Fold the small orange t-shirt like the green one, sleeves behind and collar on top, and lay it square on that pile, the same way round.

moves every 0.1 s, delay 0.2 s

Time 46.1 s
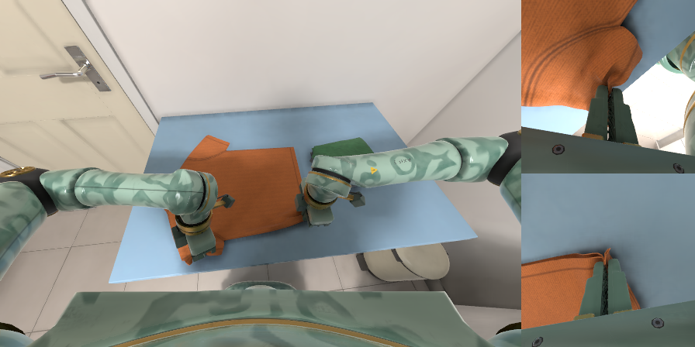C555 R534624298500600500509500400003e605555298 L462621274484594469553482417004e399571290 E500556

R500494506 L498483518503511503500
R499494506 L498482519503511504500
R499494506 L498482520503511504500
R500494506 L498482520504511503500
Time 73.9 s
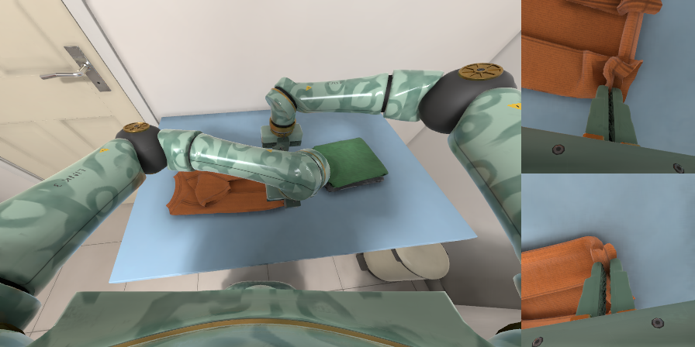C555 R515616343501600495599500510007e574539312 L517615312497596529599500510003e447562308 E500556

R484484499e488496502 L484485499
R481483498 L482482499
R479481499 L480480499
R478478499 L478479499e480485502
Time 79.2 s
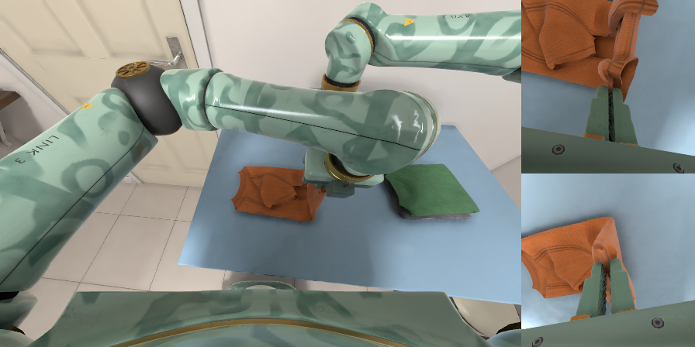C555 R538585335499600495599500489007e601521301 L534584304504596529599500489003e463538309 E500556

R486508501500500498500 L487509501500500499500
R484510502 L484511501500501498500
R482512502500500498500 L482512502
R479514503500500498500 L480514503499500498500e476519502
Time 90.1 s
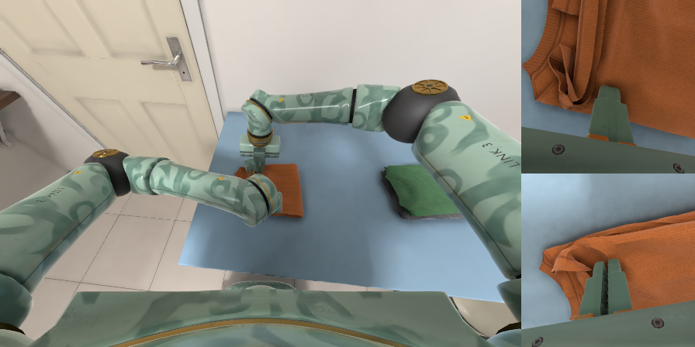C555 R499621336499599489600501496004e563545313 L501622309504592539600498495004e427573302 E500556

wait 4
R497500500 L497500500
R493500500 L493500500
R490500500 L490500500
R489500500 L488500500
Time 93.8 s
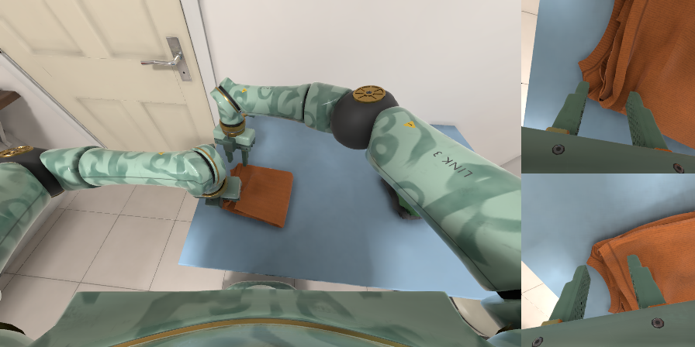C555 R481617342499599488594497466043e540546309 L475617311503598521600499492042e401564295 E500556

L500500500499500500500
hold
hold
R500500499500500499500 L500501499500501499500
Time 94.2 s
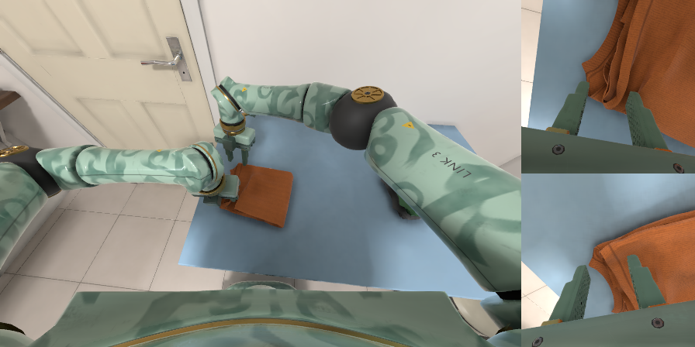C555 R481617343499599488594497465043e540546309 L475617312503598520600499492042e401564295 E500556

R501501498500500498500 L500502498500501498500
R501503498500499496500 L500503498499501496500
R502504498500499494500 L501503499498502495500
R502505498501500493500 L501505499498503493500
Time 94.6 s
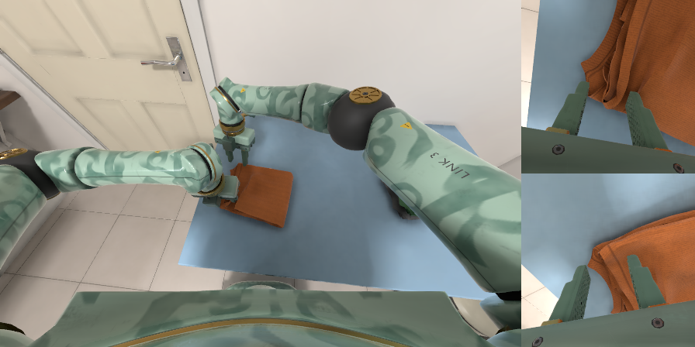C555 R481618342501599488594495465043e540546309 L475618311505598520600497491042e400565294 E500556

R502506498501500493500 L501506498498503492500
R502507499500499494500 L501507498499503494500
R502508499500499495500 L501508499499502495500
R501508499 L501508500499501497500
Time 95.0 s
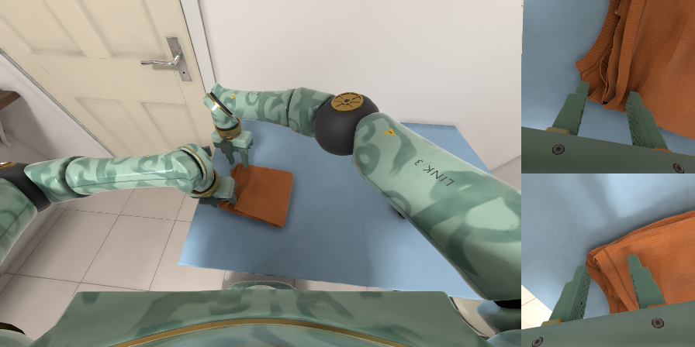C555 R482620342511599489593486466043e534547307 L476620311516597516598486487042e396568290 E500556

R500508499501500499500 L501508499
R500508500 L501507499
R500507500 L500507499
R500505500 L500505499
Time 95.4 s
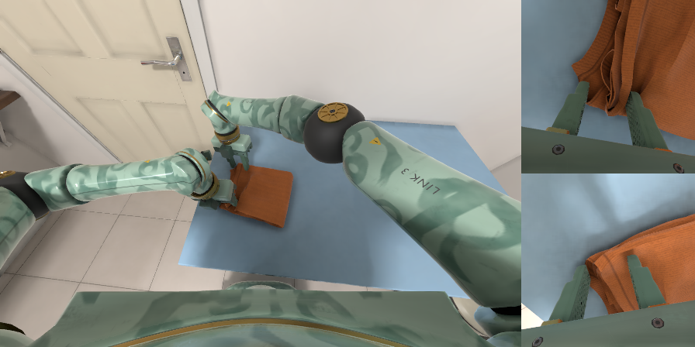C555 R482624342514598489593483466043e530549305 L476624311519597515597483486042e394571287 E500556

R500503500 L500503500
R500502499
hold
hold
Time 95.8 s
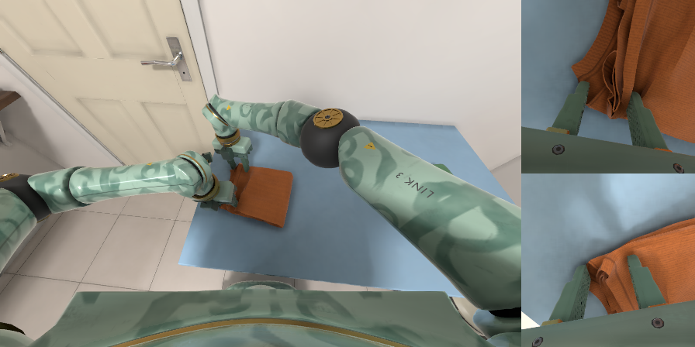C555 R482626342514598490593483466043e529551304 L476626311519597515597483486042e394572286 E500556

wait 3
R500501500
R500501500500500500490 L500502499500500500492
R500501500500500500490
R500501500500500500504 L500502500500500500503
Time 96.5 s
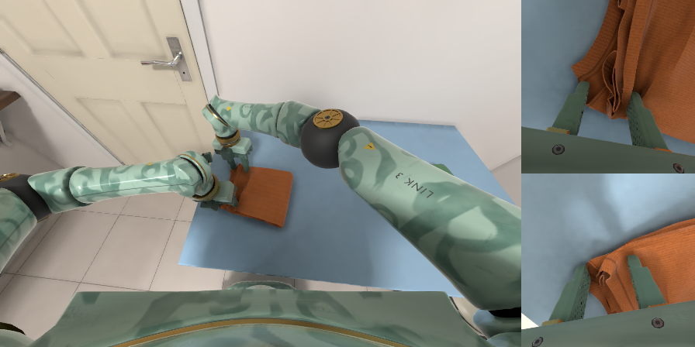C555 R482627342514598490593483466040e529551304 L476626311519597515598483486040e394572286 E500556

hold
hold
hold
R500501500500500500493 L500502500500500500493
hold
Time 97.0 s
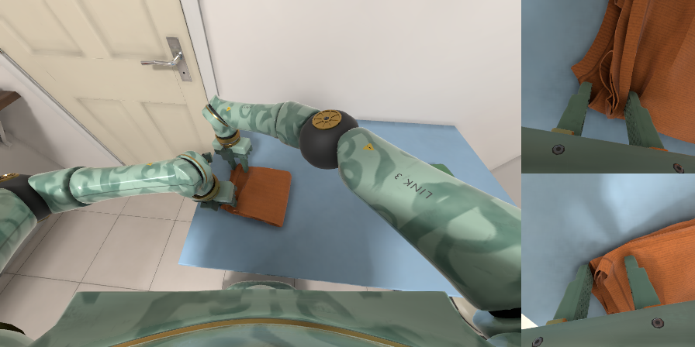C555 R482627342515598490593483466037e528552304 L476626311519597515598483486037e394572286 E500556

L500502499
hold
hold
R500501500500500500495 L500502500500500500495
hold
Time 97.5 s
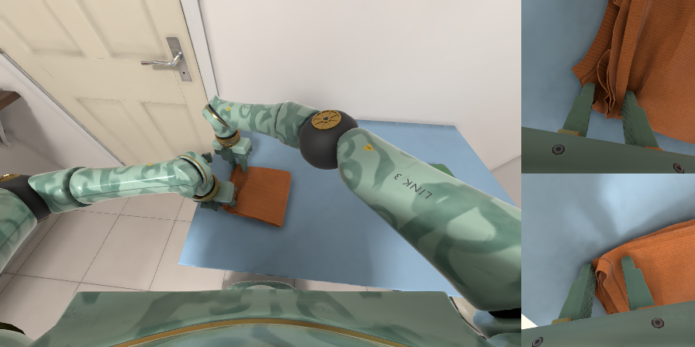C555 R482627342515598489593483466030e528552304 L476626311519597515597483486030e394572286 E500556

hold
R500501500500500500494 L499502500500500501494
hold
R500502500 L499503499
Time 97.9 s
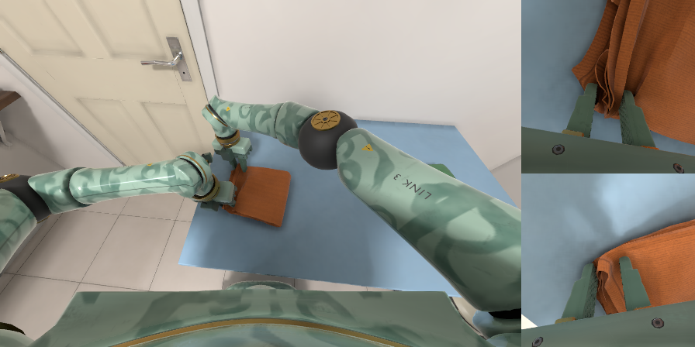C555 R482627342515598489593482467026e528552304 L476626311520597515597482486026e394572286 E500556

R500502500500500501495 L499503499500500500495
hold
hold
hold
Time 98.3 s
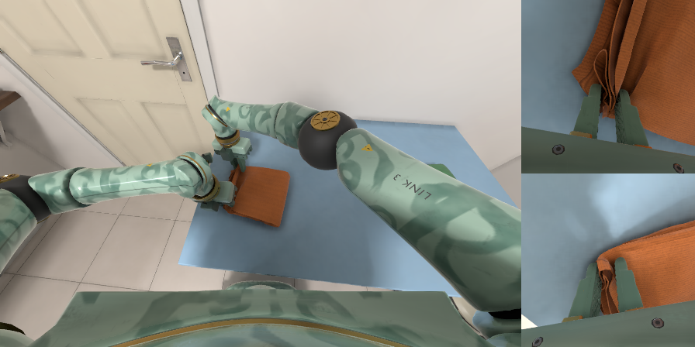C555 R482627342515598489593483467016e528552304 L476626311520597516597482486017e394572286 E500556

R501502500500500500494 L499504500499500501493
hold
hold
R500503501
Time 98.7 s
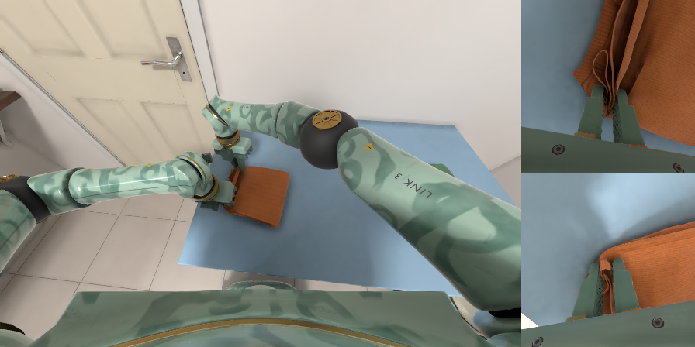C555 R482627342514598489593483467012e528552304 L476626311520597515597482486012e394572286 E500556

R500503501500501500494 L499504499500500501494
R500503500500501500494 L499504499500500501494
R501504501
hold
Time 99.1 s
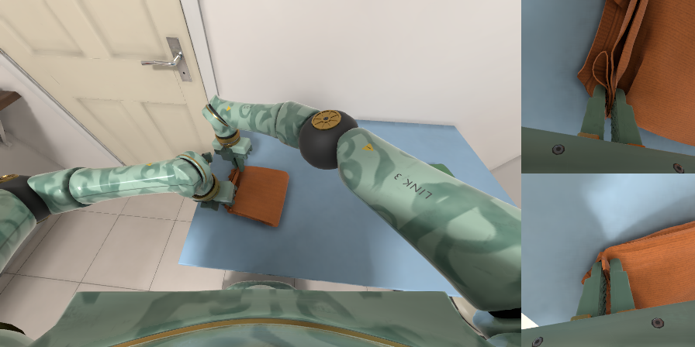C555 R482627342514598489593483466006e528552304 L476626311520597516597482486008e394572286 E500556

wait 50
R501502501 L499503499499500502500
R502499501501500501500 L500501499
R503496501 L502498499500500502500
R505493500501500501490 L503495498501499502500
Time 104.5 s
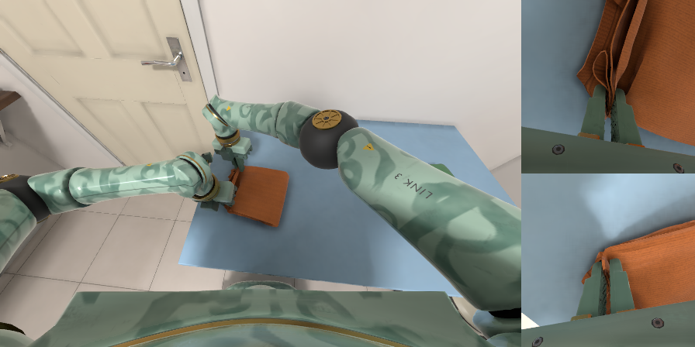C555 R482626342514598489593483466006e528552304 L476626311520597516597482485008e394572286 E500556

R506490499501500502500 L505491498501499502500
R508487498501500502500 L508488497501500502500
R510485498501500503500 L511486497501500503500
R512485497501499504500 L512485497502501504500e518495515
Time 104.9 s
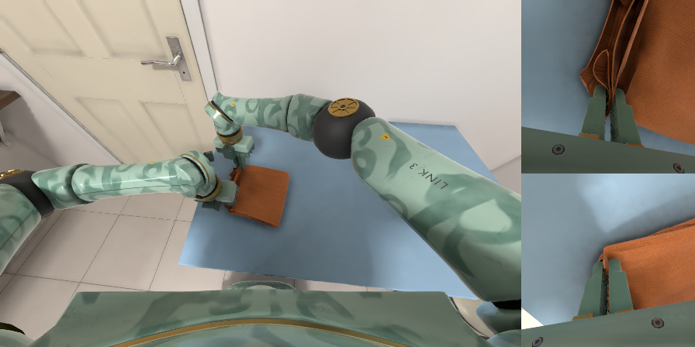C555 R484623341512599491593486466005e537547308 L478623310517597517598485486007e398570290 E500556

R513484497501498505500 L513485497502501505500
R514485496501498504500 L513485497502501504500
R513487497501499503500 L513487497502500503500
R510490497501500502500e520497502 L510490497501500502500
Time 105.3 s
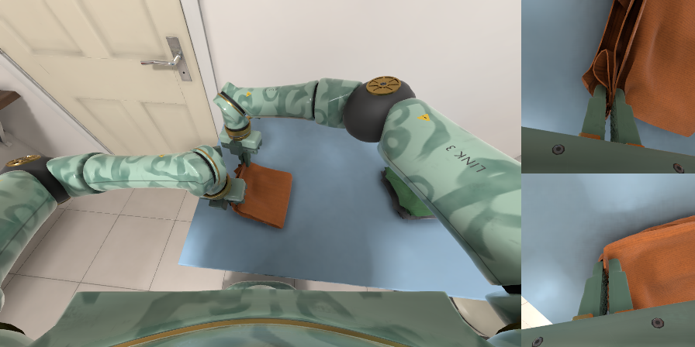C555 R489617340507599492594491468005e547543311 L483617309512597520598491485007e403568295 E500556

R506494498500500501500 L506494498
L502498499500500501500
hold
hold
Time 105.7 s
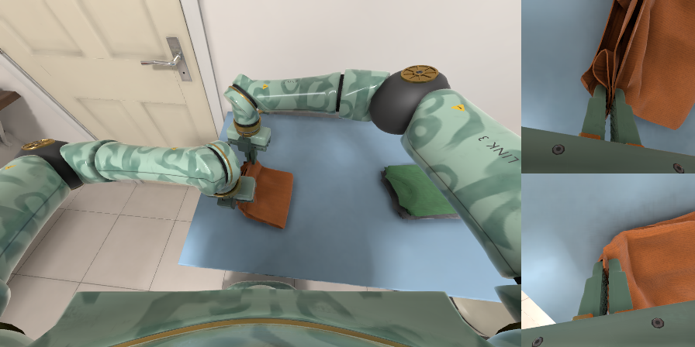C555 R493613339503600494595495468005e555541313 L487613308509597521599494484007e409565300 E500556

hold
R504496499 L504496498
R508492497500499501500 L508492497500501500500
R512488496 L511488496501501501500
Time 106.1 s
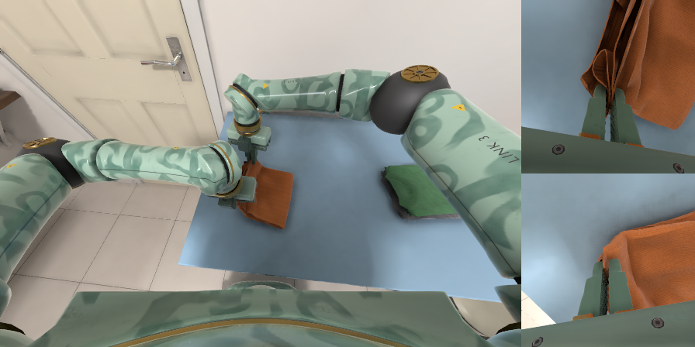C555 R493613339503600493595495468005e555541313 L487613308508597522599495484007e410564300 E500556

R514485495500500501500 L514485495
R516481495500500502500 L517483495500501502500
R518480495 L518481495500502502500
R520478495500500502500 L520478495501502502500
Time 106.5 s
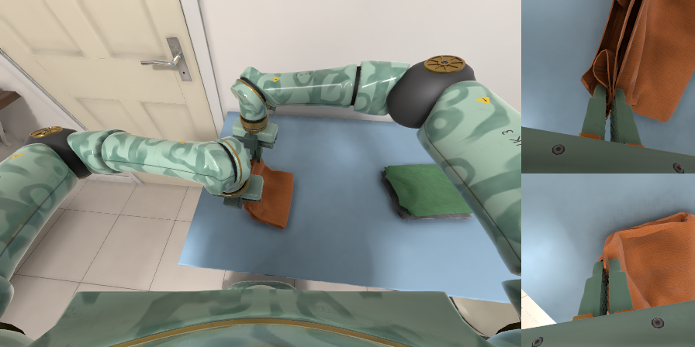C555 R498608338502600494595496469005e562537313 L492608307508597522598496483007e415560304 E500556

R521477494500499502500 L520476495
R521475495 L520475495501501501500e525479508
R520475495499500501500 L520475495501502501500
R519475496499500501500 L519476496500502501500
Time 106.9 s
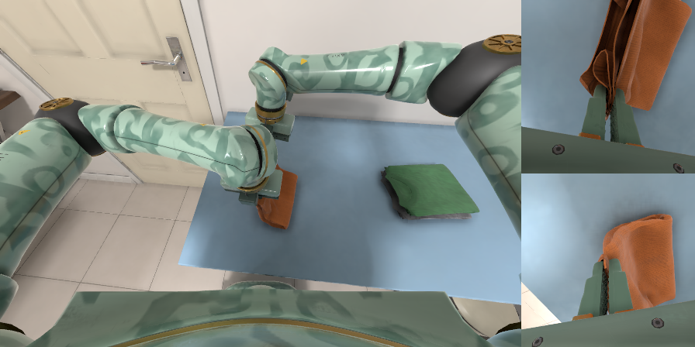C555 R508597335499600494595499470005e576529311 L501597305505597523598499481007e429548310 E500556

R519476497500499500500 L519477497500502500500
R518478497 L517478498500502499500
R516480497 L515479498500502500500
R513482498 L513482498500502500500
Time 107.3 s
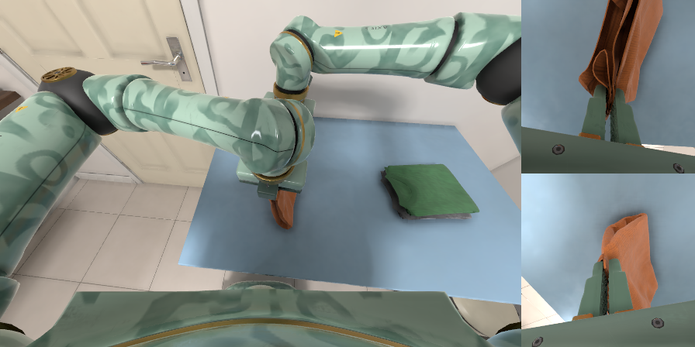C555 R515587334498600494596500471005e583525309 L509588303505597524598500478007e437540312 E500556

R511484499 L511484499e510491500
R508487500500499500500 L508488499500501500500
R506490499 L506491500
R504495499 L503494500
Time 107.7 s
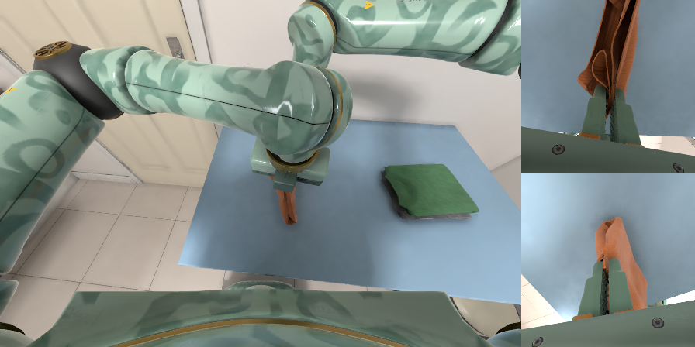C555 R522579334498600494596500471005e589519306 L515579303506597523597500476007e443533312 E500556

hold
hold
hold
hold
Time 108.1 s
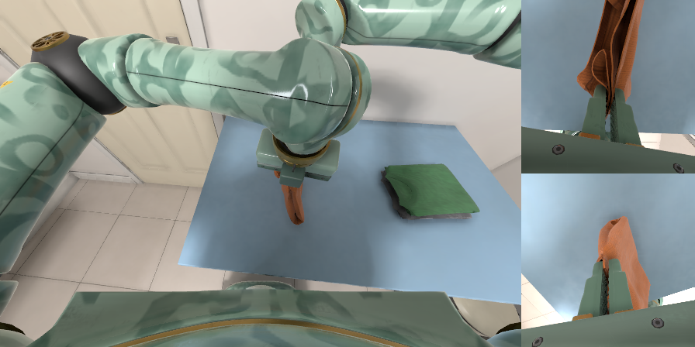C555 R524577333498600494596500472005e590518305 L516577303506597524597500475007e444532312 E500556

L500500499
hold
hold
hold
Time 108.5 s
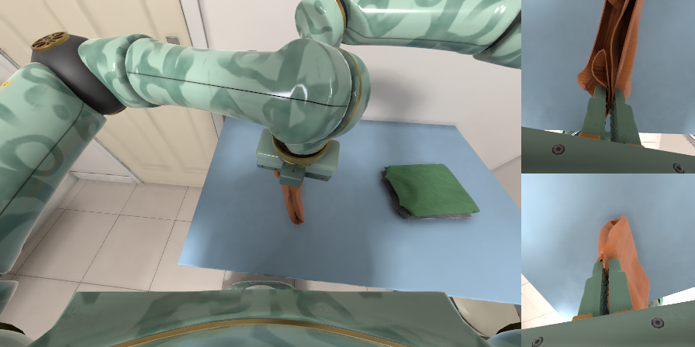C555 R524577333498600494596500472005e590518305 L516577303506597524597500475007e444532312 E500556

hold
hold
hold
hold
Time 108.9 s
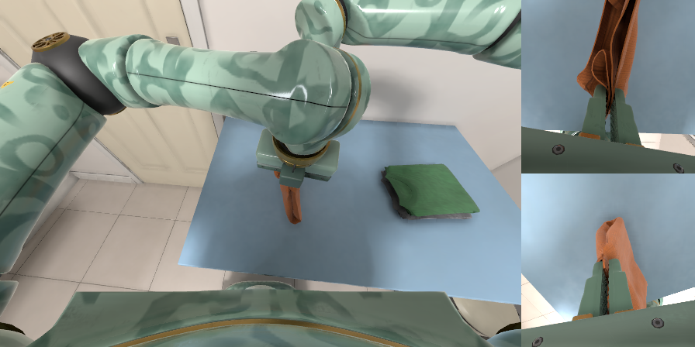C555 R524577333498600494596500472005e590518305 L516577303506597524597500475007e444532312 E500556

hold
hold
hold
hold
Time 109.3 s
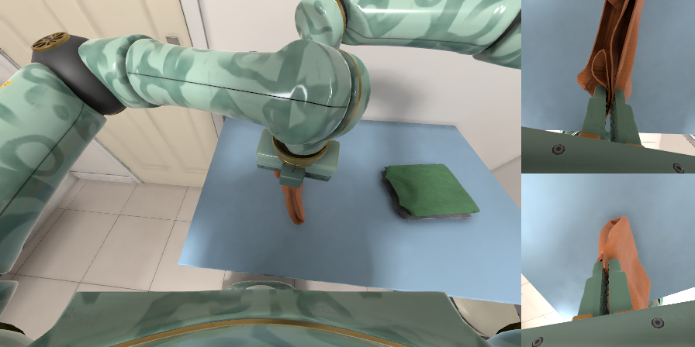C555 R524577333498600494596500472005e590518305 L516577303506597524597500475007e444532312 E500556

hold
hold
hold
hold
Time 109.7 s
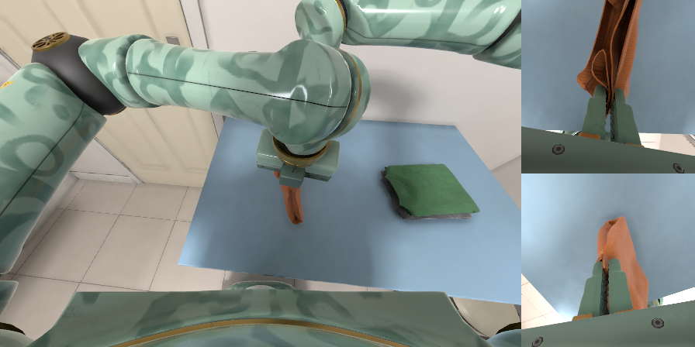C555 R524577333498600494596500472005e590518305 L516577303506597524597500475007e444532312 E500556

hold
hold
hold
R502496499500502500500 L497497500500504500500
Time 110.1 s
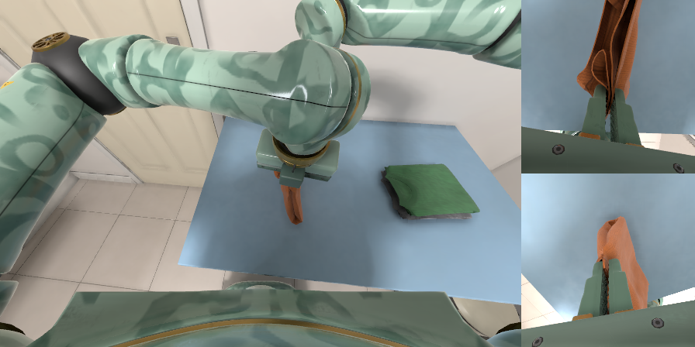C555 R524577333498600494596500472005e590518305 L516577303506597524597500475007e444532312 E500556

R504494499499504500500 L494494502500508500500
R505493499499506501500 L493493502500509500500
R505492498499509501500 L494493502500510500500
R505492498499511500500 L494492503500511500500
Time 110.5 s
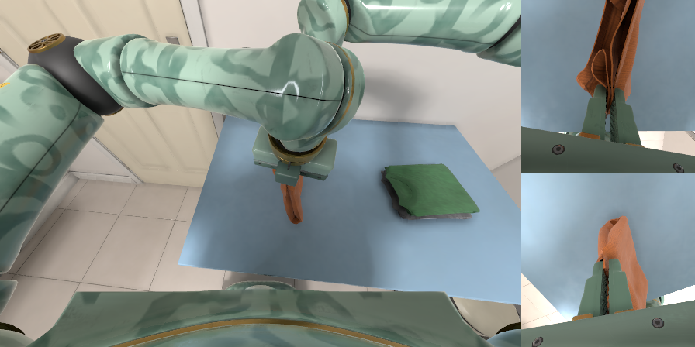C555 R524576333498600493595500469005e591518305 L515576303507597523595500470007e442532312 E500556

R505492498499512500500 L494492503500512500500e490508500
R504492497499512501500 L493492504500512500500e490509500
R505492497499513501500 L493492505500513501500e490508500
R506492497499514501500 L493493505499513501500
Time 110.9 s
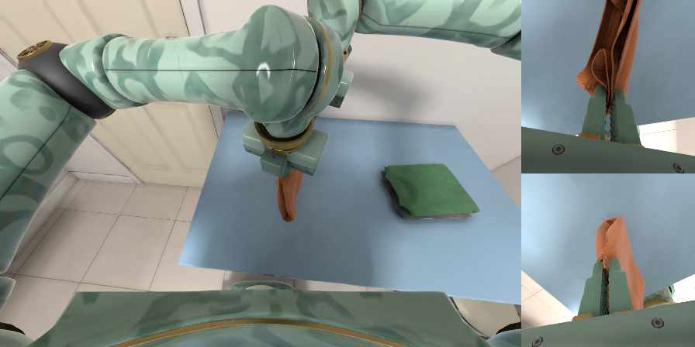C555 R527573333496600492589500454005e593517303 L512573305511597521589500454007e437535312 E500556

R505493496499514501500 L493493505499514500500
R505494496499515501500 L492494506500515500500
R504495495499515501500 L492495507500515501500
R504496495499515501500 L493496507500515501500
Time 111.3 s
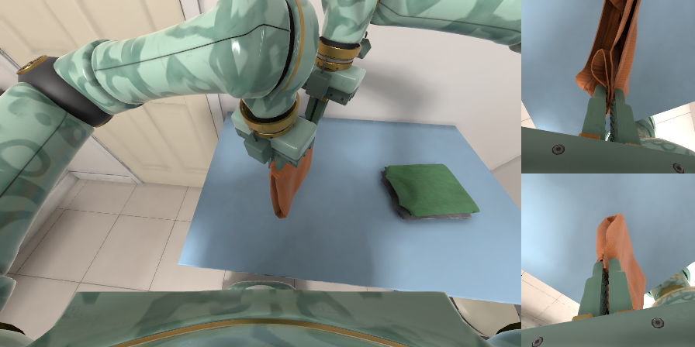C555 R529569332493599492578500437005e597517302 L509570307515597518578500437007e433538312 E500556

R504496495499516501500 L493496508500515501500
R504496494499516501500 L494497508500515501500e495513499
R503497494499515501500 L494497508500515501500
R502497494499514501500 L494497508499515501500
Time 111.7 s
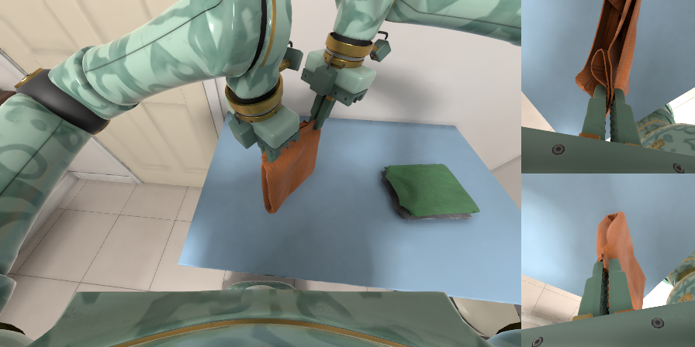C555 R531568330490599492561500421005e601517300 L506568310517598514561500421007e429541311 E500556

R502497494499515501500 L494497508499515501500
R502498494500515501500 L495498508500514501500
R501498494500514501500 L496498508500513501500
R501498494500513501500 L497498508500513501500
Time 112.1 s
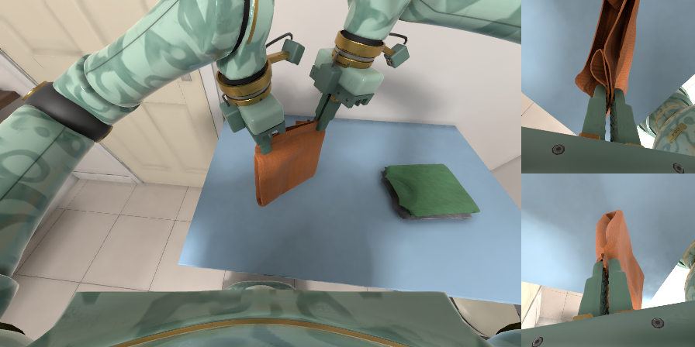C555 R532566327487599494541500409005e604519298 L503567314519598508541500409007e428545310 E500556

R500498494500512501500 L497499508500512501500e498500500
R500498495500511501500 L497499507500511501500e498498500
R500499495499511501500 L497499506500511501500e498497500
R499499495499510501500 L498499505500510501500e499496500
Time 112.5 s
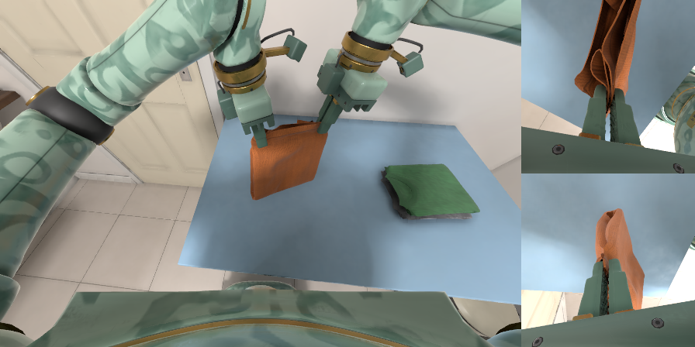C555 R532566325484599497522500402005e607520296 L502566318518598504522500402007e427546310 E500556

R499499496500508501500 L499499505500508501500e499497500
R499500497500505500500 L499499503501505500500e499498500
R500500499500502500500
L500500500500500500500
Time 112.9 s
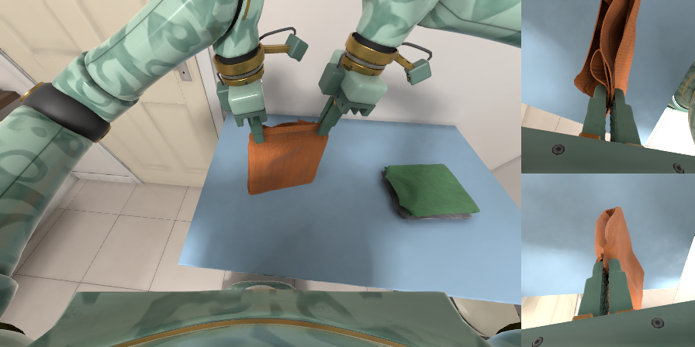C555 R532566323483598499508500400005e608521296 L501566321517598501507500400007e427545310 E500556

R500499499
L500499499
hold
hold
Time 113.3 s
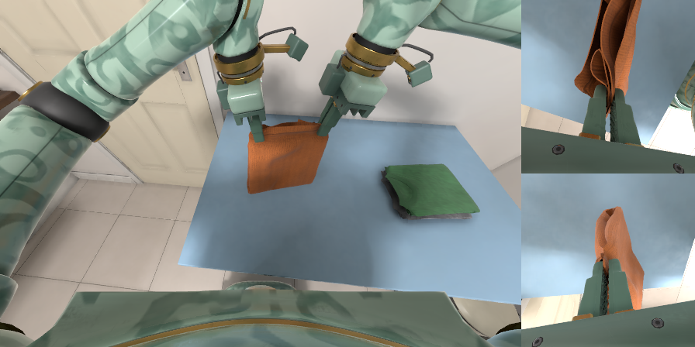C555 R532566323482598499506500400005e608521296 L501566321517598501506500400007e427545310 E500556

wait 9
B501495493
B502485480
B504474466
R505500500 B505464453
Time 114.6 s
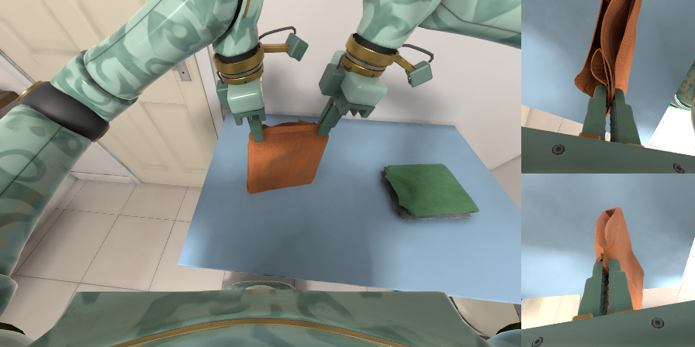C555 R532566323483599499506500400005e609521296 L501566321518598501506500400007e428545310 E500556

B506455443
B507450435
B507447431
B506445429
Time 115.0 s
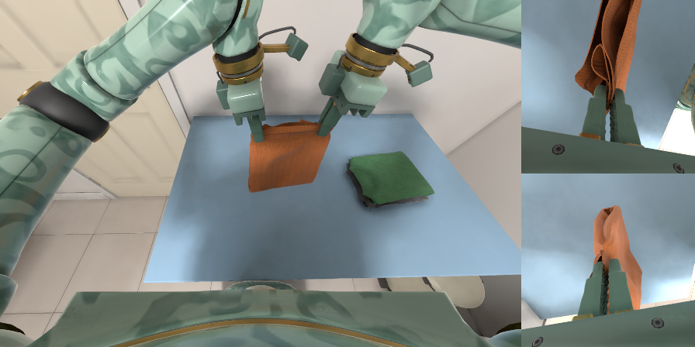C555 R532566323483598499506500400005e609521295 L501566321518598501506500400007e427545310 E500556

B506447432
B506451437
B505458446
B504467457
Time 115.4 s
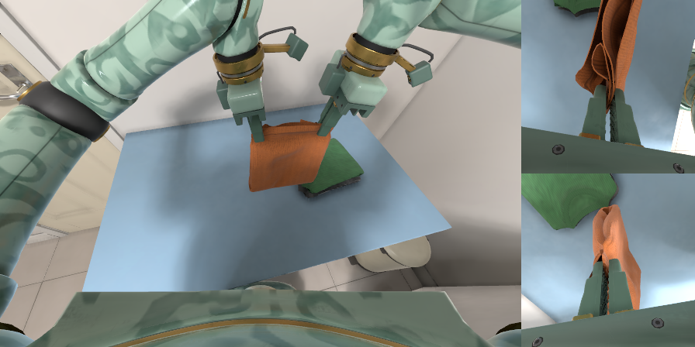C555 R532566323482598499506500400005e608521295 L500566321517599501506500400007e426545310 E500556

B503478470
B502489484
hold
hold
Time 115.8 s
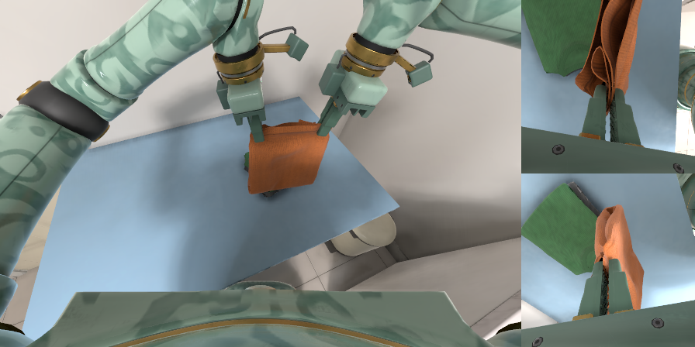C555 R532566323482598499506500400004e607521295 L500566321517599501506500400007e426545310 E500556

hold
hold
hold
hold
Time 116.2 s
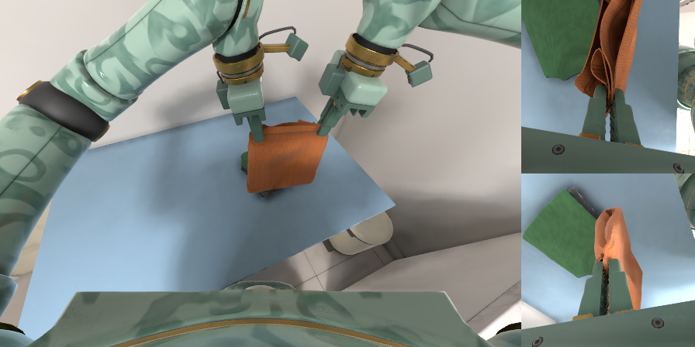C555 R532566323483598499506500400004e609521296 L501566321517598501506500400007e427545310 E500556

hold
hold
hold
hold
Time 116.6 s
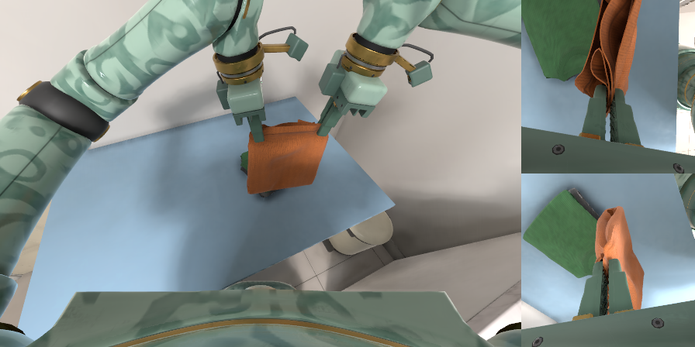C555 R532566323483598499506500400004e608521296 L501566321517598501506500400007e427545310 E500556

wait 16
R502499503501503500500 L502499506501503500500
R505499507503507501500 L504499514503507501500
R507500509504509501500 L506500518504509501500
R507500509504509501500 L507500519504509500500e509499501
R506499510505510500500 L507500521505510500500
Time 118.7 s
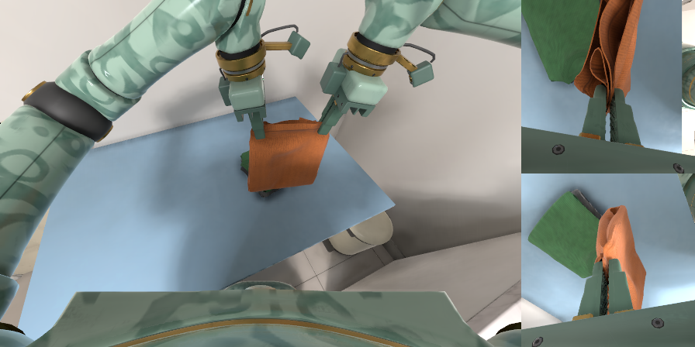C555 R533566324482598502501502400004e609521295 L501566324517599502501502400007e429545311 E500556

R506499510505510500500 L507499522505510500500
R506499510505511500500 L508500522505511500500
R507499511505512500500 L509500524506512500500
R507499512506512500500 L510499524506512500500e516503501
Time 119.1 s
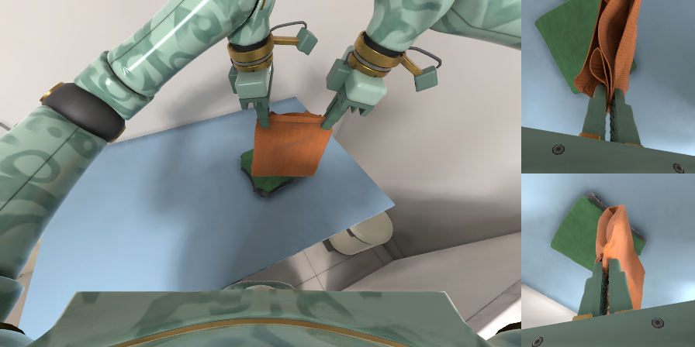C555 R536566329482598511487508401004e611522293 L505566334517598506487508401007e434546311 E500556

R506499511506512500500 L511499524506512500500e517503500
R506499510506513500500 L511499525507512499500
R507499510505513499500 L511499524507512499500
R506499510505512499500 L512500523506512499500
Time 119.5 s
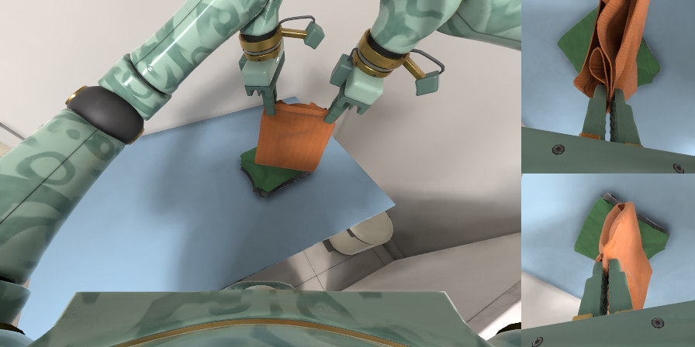C555 R539566334485596522469516406004e613522292 L509566344518598510469515406007e441547311 E500556

R505499510505513498500 L512500523506513498500
R505500509505513498500 L512500522506513498500
R504501509505512498500 L512500521506512498500
R504501508505512498500 L512500520506511498500
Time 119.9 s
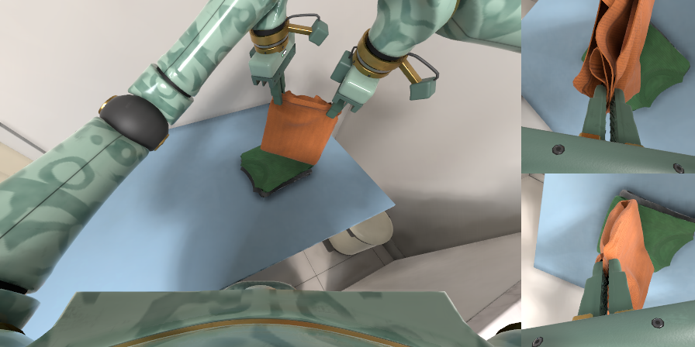C555 R541566339492595531452524415004e612521293 L514566355522597514452523415007e451550310 E500556

R504501508505512498500 L512501519506511498500
R504501508504511498500 L512501518506511498500
R503501507504511497500 L512501517506511498500
R502501506503510497500 L511501515505510498500
